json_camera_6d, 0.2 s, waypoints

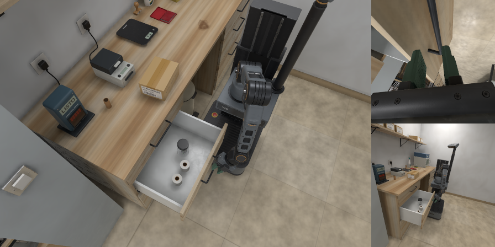R 167 242 1313, -55 52 65, 79 59 20, 28. Camera 1964, 0 -49 -87
{"arm": {"position": [0.167, 0.242, 1.313], "rotation": [0.277, -0.618, 0.736, 0.786, 0.586, 0.196], "gripper": 0.028}}

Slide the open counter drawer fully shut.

{"arm": {"position": [0.167, 0.243, 1.315], "rotation": [0.281, -0.614, 0.737, 0.786, 0.588, 0.190], "gripper": 0.028}}
